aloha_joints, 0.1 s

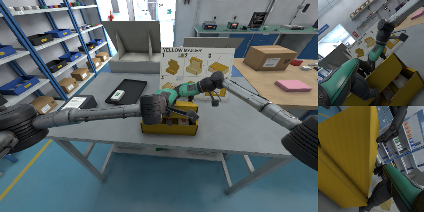R joints 76 25 -71 54 116 -57 -93, 649 -49 54, 33 25 -91, -14 97 22, 96, tips 15 -12 123, 21 105 124, 4 106 126, -12 107 122, -28 105 102. L joints 77 37 -81 123 18 -76 74, 512 -1 133, 36 -8 -93, -90 22 -37, 49, tips 15 -14 124, 21 -77 126, 4 -77 125, -12 -73 121, -28 -76 109. Torso joints 237. Base. Head 6 35. Camera 145 9 475, 73 8 -67, 10 -99 -1
[1.341, 0.648, -1.410, 2.139, 0.317, -1.327, 1.290, 0.51, 0.015, -0.014, 0.124, 0.021, -0.077, 0.126, 0.004, -0.077, 0.125, -0.012, -0.073, 0.121, -0.028, -0.076, 0.109, 1.333, 0.437, -1.232, 0.947, 2.030, -0.996, -1.618, 1.00, 0.015, -0.012, 0.123, 0.021, 0.105, 0.124, 0.004, 0.106, 0.126, -0.012, 0.107, 0.122, -0.028, 0.105, 0.102, 0.237, 0.000, 0.000, 0.000, 0.102, 0.608]

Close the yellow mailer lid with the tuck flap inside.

[1.324, 0.643, -1.416, 2.113, 0.341, -1.315, 1.279, 0.39, 0.016, -0.016, 0.124, 0.021, -0.076, 0.126, 0.004, -0.078, 0.125, -0.012, -0.073, 0.121, -0.028, -0.076, 0.109, 1.334, 0.434, -1.233, 0.942, 2.031, -0.999, -1.622, 1.00, 0.015, -0.012, 0.123, 0.022, 0.108, 0.124, 0.004, 0.106, 0.126, -0.012, 0.107, 0.122, -0.028, 0.104, 0.103, 0.237, 0.000, 0.000, 0.000, 0.104, 0.608]
